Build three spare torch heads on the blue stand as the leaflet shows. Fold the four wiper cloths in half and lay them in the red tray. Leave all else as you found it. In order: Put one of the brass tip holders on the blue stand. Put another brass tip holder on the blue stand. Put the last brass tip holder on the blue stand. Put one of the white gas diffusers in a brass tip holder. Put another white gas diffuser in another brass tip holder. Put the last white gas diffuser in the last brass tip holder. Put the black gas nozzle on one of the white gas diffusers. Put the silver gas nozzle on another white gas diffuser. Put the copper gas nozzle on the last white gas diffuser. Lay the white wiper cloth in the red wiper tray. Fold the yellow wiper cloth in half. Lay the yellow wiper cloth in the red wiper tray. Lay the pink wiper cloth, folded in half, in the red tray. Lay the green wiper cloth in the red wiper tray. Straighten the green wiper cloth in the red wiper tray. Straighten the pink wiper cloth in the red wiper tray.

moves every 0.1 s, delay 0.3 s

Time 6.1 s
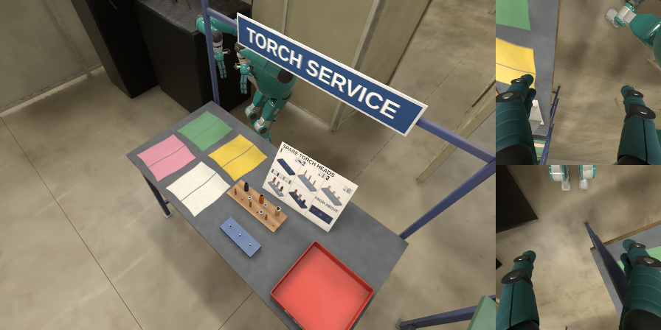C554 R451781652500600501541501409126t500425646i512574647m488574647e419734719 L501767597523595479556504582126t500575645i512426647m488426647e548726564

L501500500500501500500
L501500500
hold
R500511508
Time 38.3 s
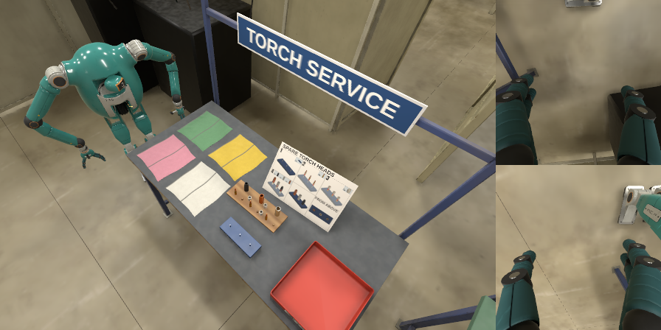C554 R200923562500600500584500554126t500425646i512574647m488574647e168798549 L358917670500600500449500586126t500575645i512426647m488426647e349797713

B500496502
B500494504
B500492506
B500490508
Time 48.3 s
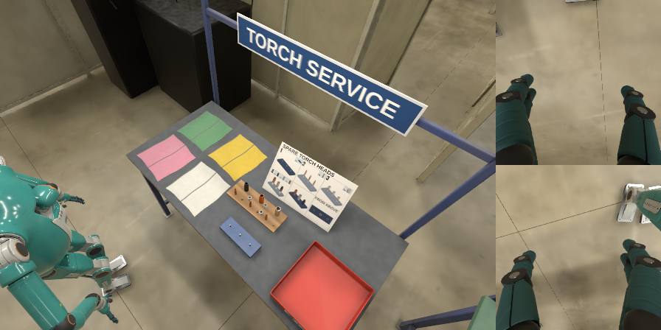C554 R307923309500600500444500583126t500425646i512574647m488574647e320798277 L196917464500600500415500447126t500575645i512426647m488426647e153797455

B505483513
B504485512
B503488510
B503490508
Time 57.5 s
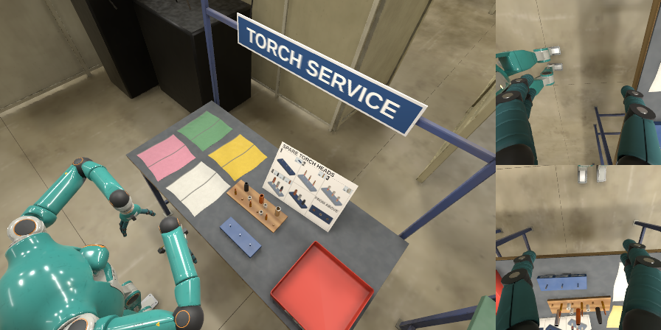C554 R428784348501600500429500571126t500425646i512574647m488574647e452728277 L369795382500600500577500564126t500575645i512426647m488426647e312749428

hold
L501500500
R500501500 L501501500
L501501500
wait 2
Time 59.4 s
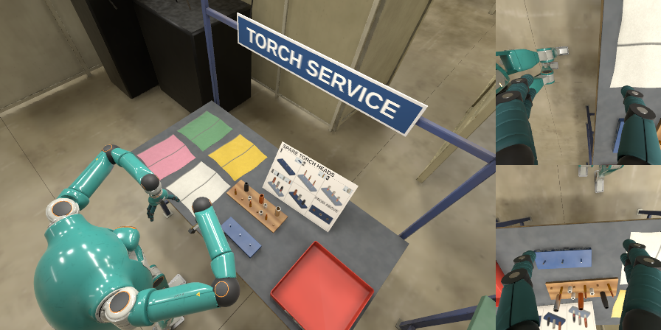C554 R457784369501600500429500571126t500425646i512574647m488574647e481729298 L399795402500600500577500564126t500575645i512426647m488426647e342749449

B553491500
B546493501
B538494501
R498499499500500500500 B529495500
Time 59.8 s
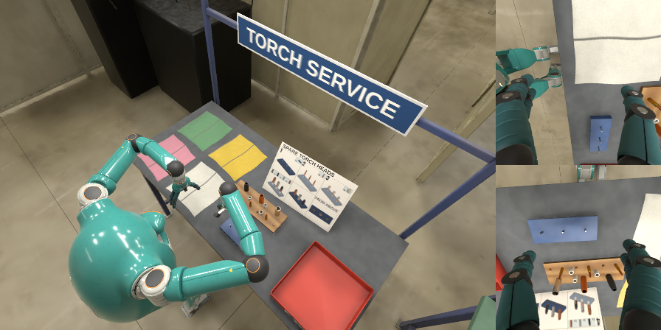C554 R483785388500600500429500570126t500425646i512574647m488574647e509729318 L424795421500600500576500564126t500575645i512426647m488426647e369749468

B518497500
B507499500
hold
hold
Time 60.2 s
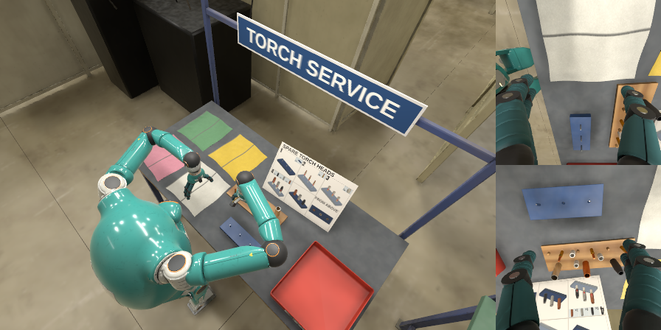C554 R495785397500600500429500570126t500425646i512574647m488574647e519729325 L436795430500600500576500565126t500575645i512426647m488426647e379749475

hold
hold
hold
hold
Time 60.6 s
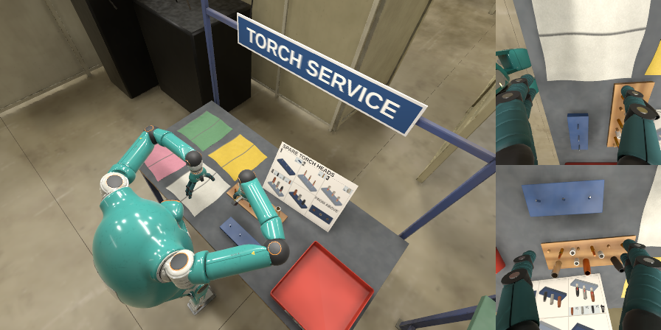C554 R495784397500600500429500570126t500425646i512574647m488574647e520729326 L437794430500600500576500565126t500575645i512426647m488426647e380749476

hold
R497500505t500507500i500493500m500493500
R494501510t500512500i500488500m500488500
R493501512t500511500i500489500m500489500
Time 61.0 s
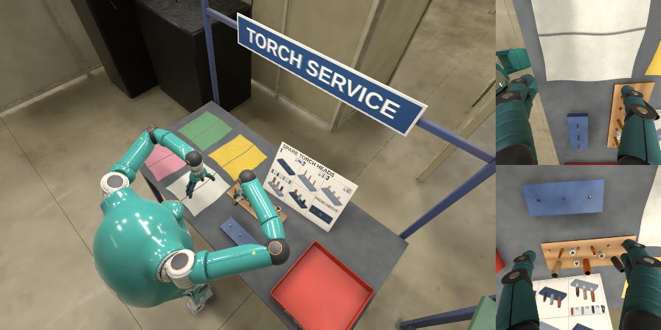C554 R496785397500600500429500570126t500425646i512574647m488574647e520729326 L437795430500600500576500565126t500575645i512426647m488426647e380749476

R493501512t500509499i500490499m500490499
R493501512t500507500i500489500m500489500
R494501512t500506500i500489500m500489500
R494502512t500506500i500488500m500488500
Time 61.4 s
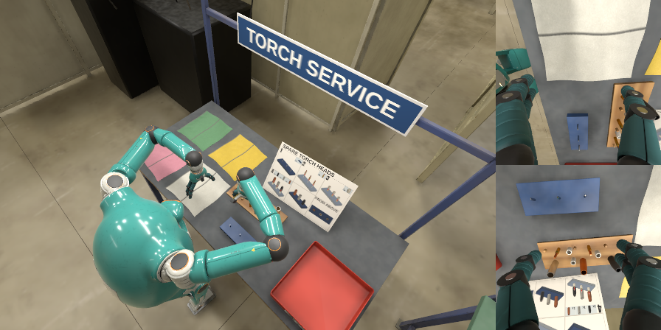C554 R494785401500600500429500570110t500436646i512563647m488563647e520729330 L437795431500600500576500565126t500575645i512426647m488426647e380749476

R494502512t500507500i500489500m500489500
R494502512t500507500i500489500m500489500
R493502512t500508500i500488500m500488500
R494503512t500509500i500488500m500488500
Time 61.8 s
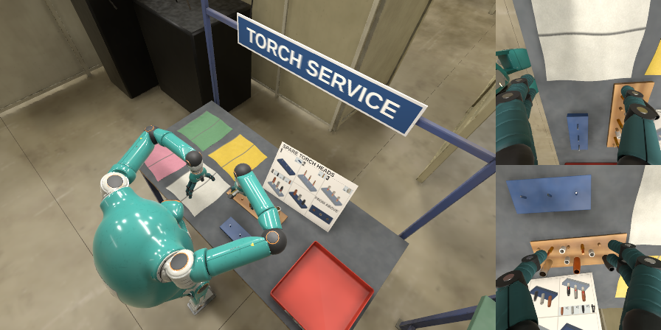C554 R491785406500600500429500570089t500444646i512550647m488550647e518730336 L437795431500600500576500565126t500575645i512426647m488426647e380749476

R494503512t500509500i500488500m500488500
R494504512t500509500i500488500m500488500
R494504512t500509500i500495500m500495500
R495504512t500512500i500494500m500494500
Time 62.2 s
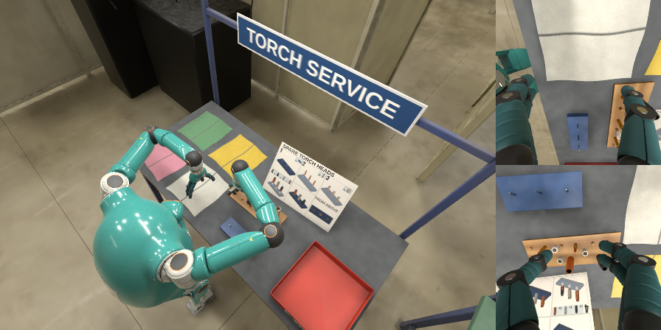C554 R488787412501600500429501570063t500454646i512535647m488535647e516731344 L437795431500600500576500565126t500575645i512426647m488426647e380749476

R495504512t500512500i500496500m500496500
R495505511i500499500m500499500
R494505511t500506498i500493498m500493498
R495505511t500504500i500499500m500499500
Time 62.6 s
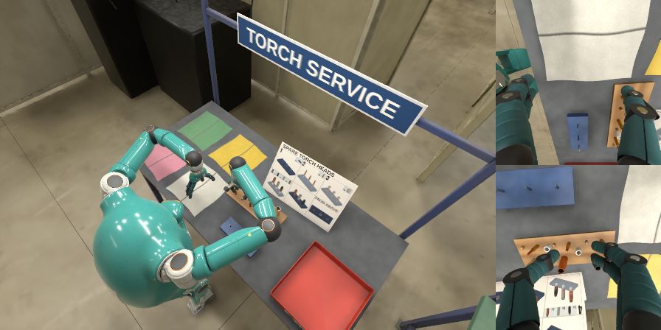C554 R486788417500600500429500570045t500464646i512527647m488527647e515732348 L437795431500600500576500565126t500575645i512426647m488426647e380749476

R495505512t500506499i500496499m500496499
R495505512t500511497i500493498m500493498
R494506511t500501500i500501500m500501500
R495506511i500503501m500503501e495500509
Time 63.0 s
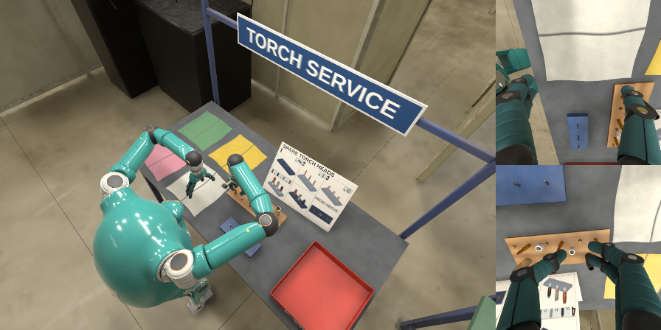C554 R483790422501600500429500570030t500474645i512522646m488522646e513733353 L437795431500600500576500565126t500575645i512426647m488426647e380749476

R496507511t500495502
R497508510 L500500500
R497509509500500501500
R497510509
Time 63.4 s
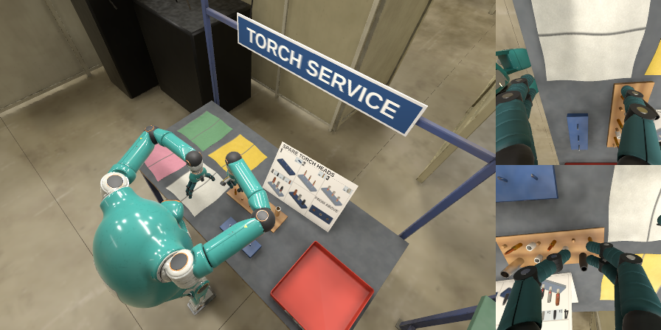C554 R481793427501600500429501570025t500478645i512521646m488521646e510734358 L437795431500600500576500565126t500575645i512426647m488426647e380749477

R497510509
R498510509
R498511508
R498512508
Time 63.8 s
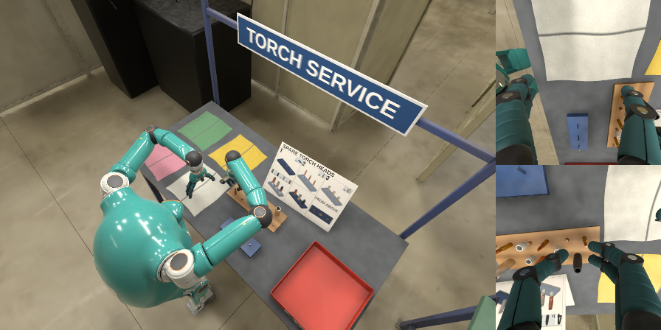C554 R480797431500600500429500570029t500476646i512523647m488523647e508737362 L437795431500600500576500565126t500575645i512426647m488426647e380749477

R498511507
R499506504
hold
hold
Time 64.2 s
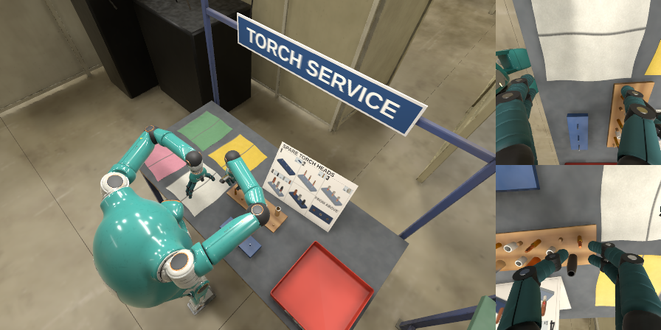C554 R478802435500600500429500570029t500476646i512523647m488523647e505740366 L437795431500600500576500565126t500575645i512426647m488426647e380749477

R500500500
hold
R501503500t500502500i500499500m500499500
R502508499t500508498i500494499m500494499
R502513498t500503499i500498499m500498499
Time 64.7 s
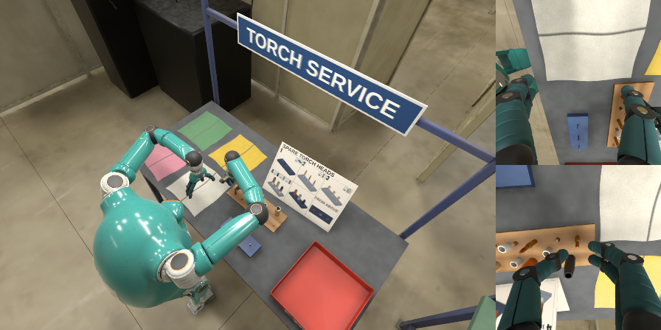C554 R478803436500600500429500570029t500476646i512523647m488523647e505741366 L437795431500600500576500565126t500575645i512426647m488426647e380749477

R501514498t500508497i500493498m500493498
R500514499t500498501i500500501m500500501
R500513500
R501514500
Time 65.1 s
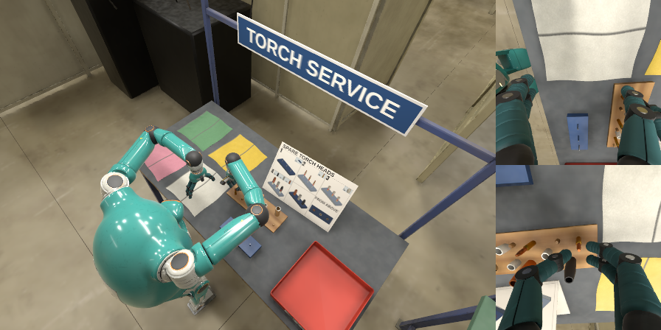C554 R479807435500600500429500570021t500481644i512519646m488519646e505742365 L437795431500600500576500565126t500575645i512426647m488426647e380749477

R501514500
R500514500
R500513500
R500510500
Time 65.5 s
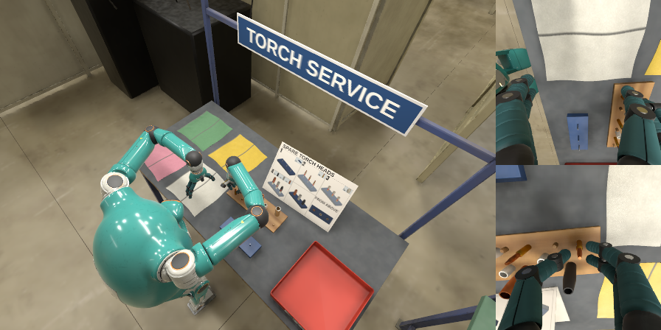C554 R479813435500600500429500570022t500480645i512519647m488519647e505746365 L437795431500600500576500565126t500575645i512426647m488426647e380749477

R500505500e499499501
hold
hold
hold
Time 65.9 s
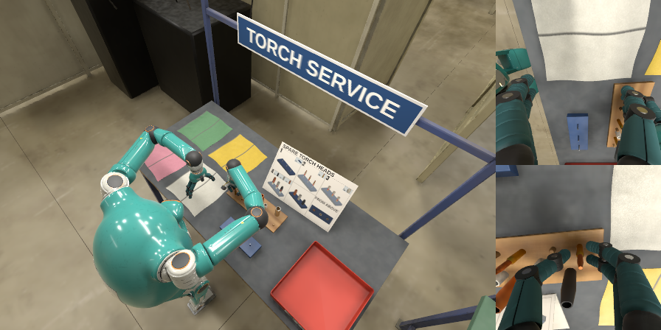C554 R479818435500600500429500570023t500479645i512519647m488519647e505749366 L437795431500600500576500565126t500575645i512426647m488426647e380749477

Rt500505500i500494500m500494500
hold
Rt500505500i500494500m500494500
Rt500505500i500494500m500494500
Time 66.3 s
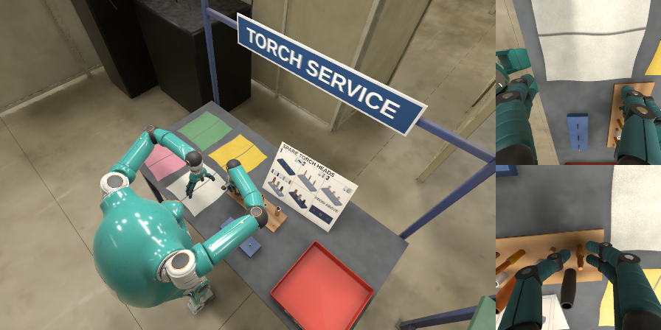C554 R479818435500600500429500570021t500480645i512518647m488518647e505748366 L437795431500600500576500565126t500575645i512426647m488426647e380749476

Rt500505500i500494500m500494500
Rt500505500i500494499m500494499
Rt500502500i500494499m500498499
Rt500503499i500498499m500496499
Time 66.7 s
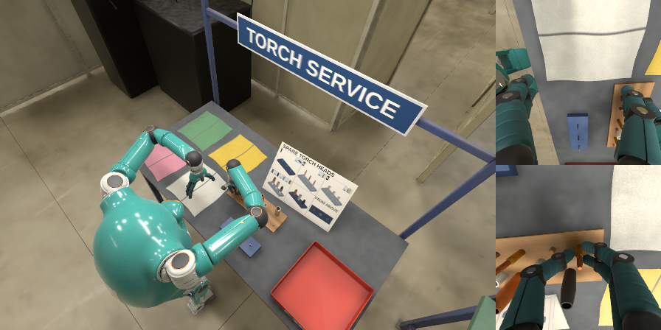C554 R479818435500600500429500570009t500486645i512512647m488512647e505748366 L437795431500600500576500565126t500575645i512426647m488426647e380749476

Rt500508496i500495497m500492496
Rt500514493i500491495m500487494
Rt500515493i500491496m500486494
Rt500513494m500486494
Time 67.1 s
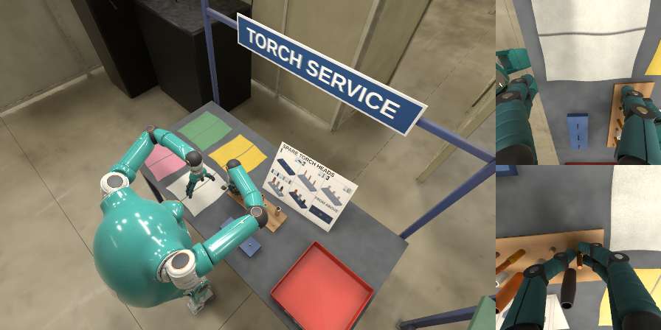C554 R479818435500600500429500570002t500489645i512506645m488510647e505748366 L437795431500600500576500565126t500575645i512426647m488426647e380749476

hold
Rt500509496i500498500m500489496
Rt500507497i500499500m500491497
Rt500505498m500498500
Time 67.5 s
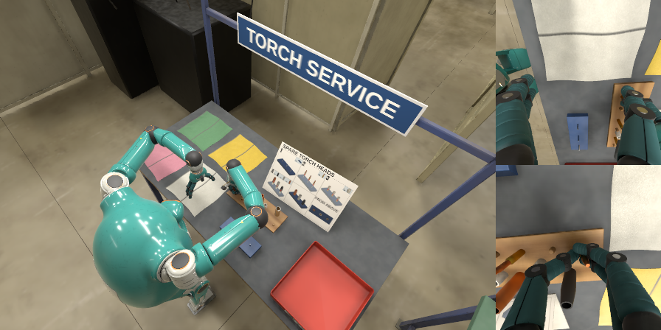C554 R479818435500600500429500570000t500493643i512500643m488508646e505748366 L437795431500600500576500565126t500575645i512426647m488426647e380749476

Rt500506497i500496499m500497499
Rt500509496i500494498m500495498
Rt500511495i500493497m500494497
Rm500494497
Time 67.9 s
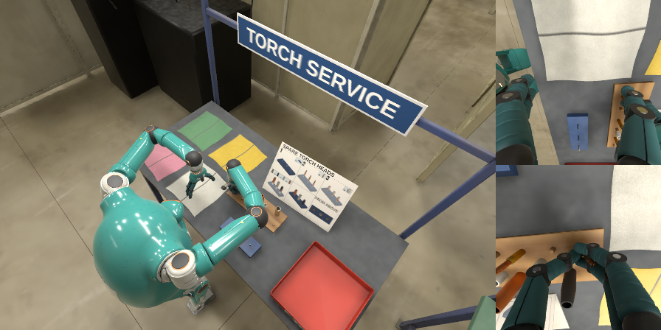C554 R479818435500600500429500570000t500495643i512501644m488501644e505748366 L437795431500600500576500565126t500575645i512426647m488426647e380749476

Rm500493497
Ri500493497
R500501500501500501500
R501501499503500504500
R503501498505500506500
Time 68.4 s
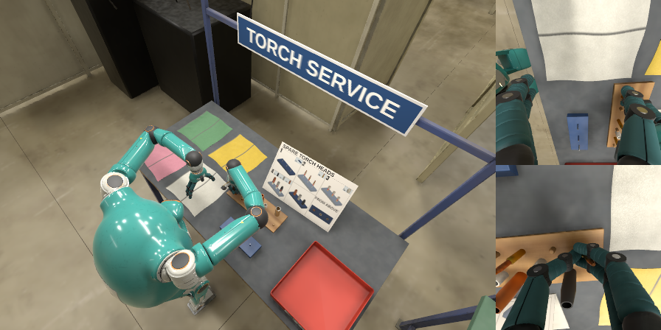C554 R479818435500600500429500570000t500496643i512501644m488501644e505748366 L437795430500600500576500565126t500575645i512426647m488426647e380749476

R503501498505500507500t500511494
R503500498505500507500
R503500498505500507500t500509496i500494498m500495498
R503500498505500508500t500504498i500498499m500498499
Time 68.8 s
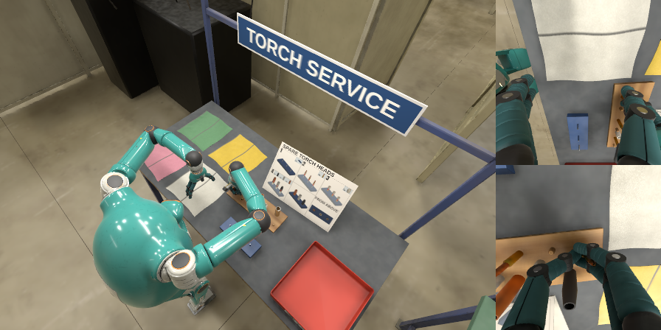C554 R480818435492599506429490570000t500496643i512501644m488500644e508750361 L437795430500600500576500565126t500575645i512426647m488426647e380749477

R502501498506500508500t500502499i500499500m500499500
R502500498505501506500t500503499
R501497499t500505498i500497499m500497499
R500495501t500507497i500496499m500496499
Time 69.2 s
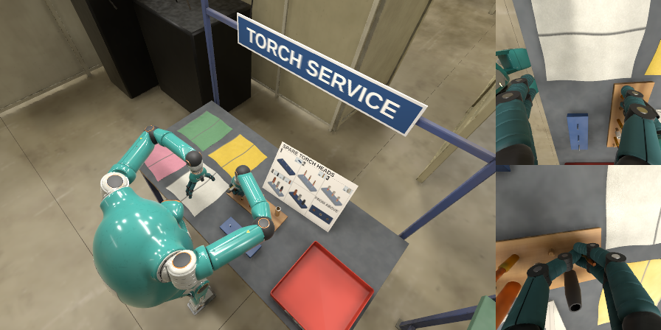C554 R481818434482598513431478569000t500495644i512501644m488501645e511753356 L437795431500600500576500565126t500575645i512426647m488426647e380749477

R500495501t500509496i500494498m500495498
R500497500t500510495i500493497m500493497
R500498500m500494497
Rt500504498i500497499m500497499
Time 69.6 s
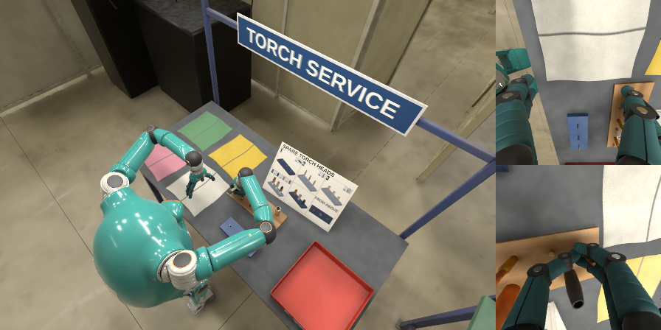C554 R481817434479596516432473569000t500495644i512501645m488501645e513754352 L437795431500600500576500565126t500575645i512426647m488426647e380749477

Rm500498499
hold
Rt500505498m500497499
Rt500507497i500496498m500496498
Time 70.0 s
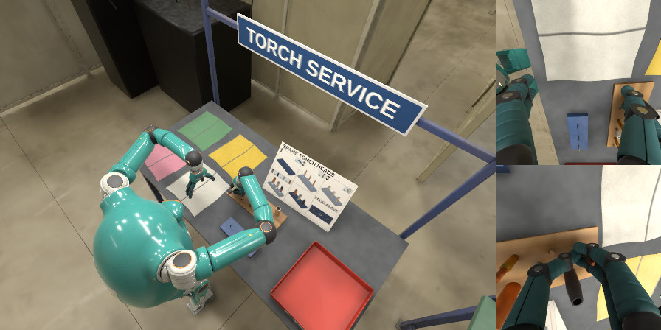C554 R481816434479596516432473569000t500495644i512501645m488501645e513753352 L437795431500600500576500565126t500575645i512426647m488426647e380749476

Rt500508496i500494498m500495498
R499500500t500510495i500493497m500493497
Rt500509495i500494497m500494497
Rt500504498i500497499m500498499
Rt500506497i500496498m500497498
R500499500t500508496i500495497m500495497
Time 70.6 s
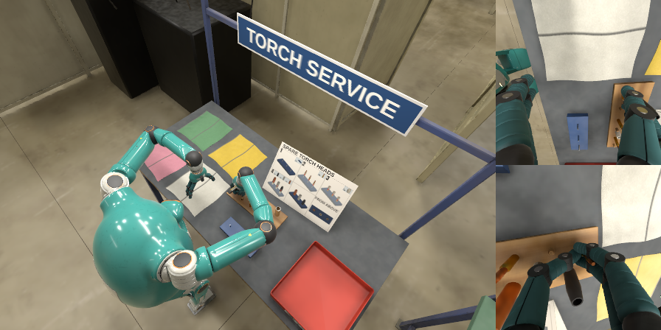C554 R481816434479596516432473569000t500495644i512501645m488501645e513753353 L437795431500600500576500565126t500575645i512426647m488426647e380749476

R500492500t500505498i500497499m500498499
R500483499500499500500
R500480497500496500500
R499482495500492500500t500506497i500496498m500496498
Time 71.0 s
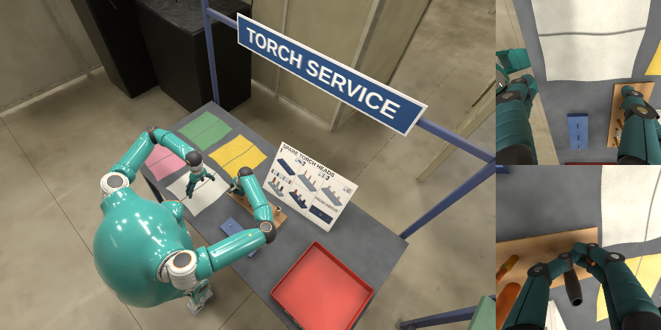C554 R481816434479596516432474569000t500495644i512501645m488501645e513753353 L437795431500600500576500565126t500575645i512426647m488426647e380749477

R499485490500489500500t500508496i500495497m500495497
R499488484500487500500t500509495i500493497m500493497
R498492481500486500500t500511495i500493497m500492497e505493489
R498496481500486500500t500512494i500491496m500491496
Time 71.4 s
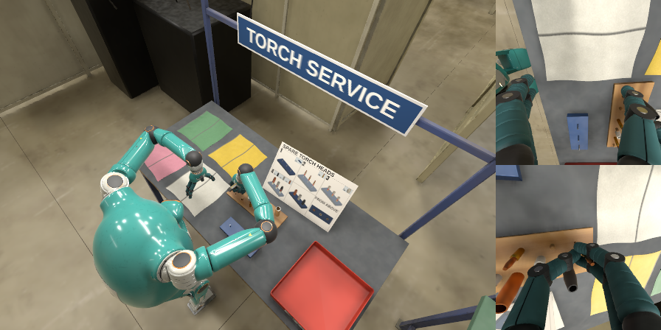C554 R480808432477596514427473562000t500495644i512501645m488501645e514749351 L437795431500600500576500565126t500575645i512426647m488426647e380749476

R498498483499485500500t500508497i500495498m500495498
R497500485499485500500t500504498i500498499m500498499
R498500486500485500500
R498500486500485500500t500503498i500498499m500498499
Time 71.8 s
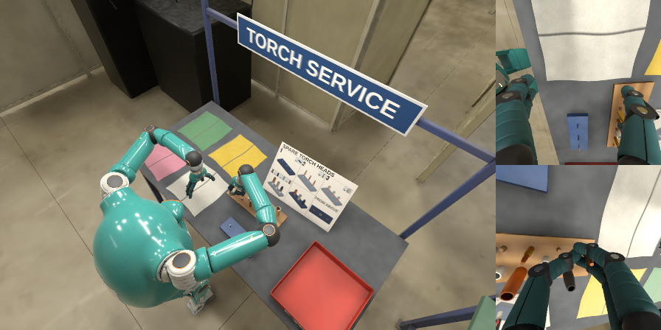C554 R480805425476596511416474548000t500496644i512501645m488501645e516747347 L437795431500600500576500565126t500575645i512426647m488426647e380749476

R497500487500485500500t500506497i500496498m500496498
R497500487500485500500t500508496i500495497m500495497
R498500487499485500500t500510496i500493497m500493497
R498500487499485500500t500511494i500492496m500492496
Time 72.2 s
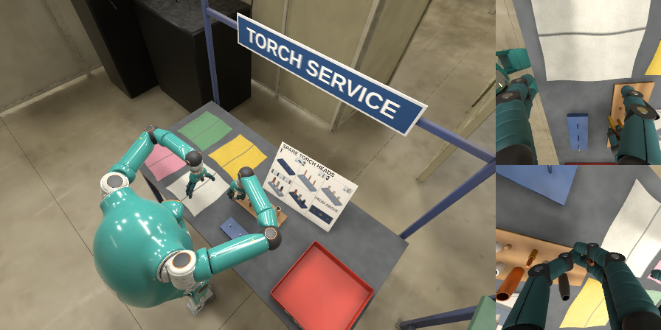C554 R479805418474596504407474527000t500495644i512502645m488501646e517748344 L437795431500600500576500565126t500575645i512426647m488426647e380749476

R497500487500485500500t500509495i500493497m500493497
R497500487500485500500t500503498i500498499m500498499
R498500488500485500500
R497500488500484500500t500504498i500497499m500497499e501497498
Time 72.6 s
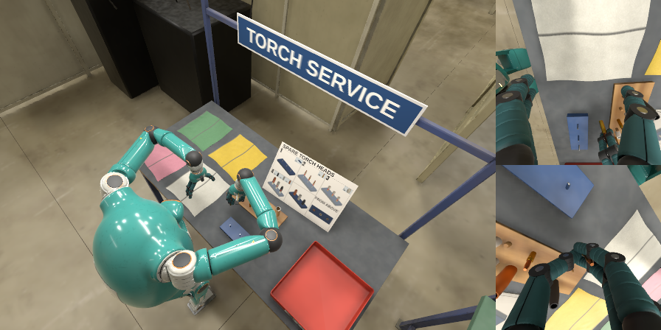C554 R477805412474596497404474503000t500497644i512501645m488501645e518748342 L437795431500600500576500565126t500575645i512426647m488426647e380749476

R497500487500485500500t500506497i500496498m500496498e501496498
R498500487500485500500t500508496i500494497m500494497
R498500487499485500500t500509496i500493497m500493497
R498500487499485500500t500511495i500492497m500492497
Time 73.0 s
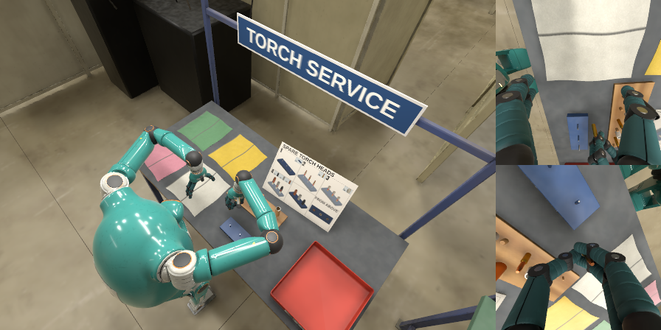C554 R476805407475596492405474482000t500496644i512502645m488501646e518748341 L437795431500600500576500565126t500575645i512426647m488426647e380749476

R498500487500485500500t500509496i500493497m500493497
R498500486500485500500t500503499i500498499m500498499
R499502485500485500500t500502499i500499499m500499499
R499504485500485500500t500502499
